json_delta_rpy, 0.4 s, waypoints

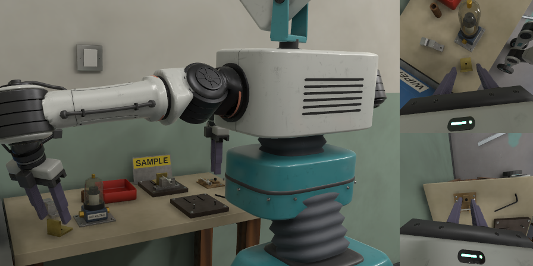R 575 -157 855, 0 0 -100, -97 26 0, 26. L 401 443 853, 22 -30 -93, -80 -60 0, 62. Base. Camera -609 636 1249, 84 -51 -18, -52 -86 2

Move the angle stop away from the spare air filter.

{"right": {"position": {"x": -0.1, "y": 0.1, "z": -0.2}}, "left": {"position": {"x": -0.1, "y": 0.2, "z": -25.3}, "rotation": {"roll": -0.2, "pitch": 0.0, "yaw": -0.2}, "grip": 0.23}, "base": {"forward": 0.1, "left": -0.1, "turn_left": 0.0}}
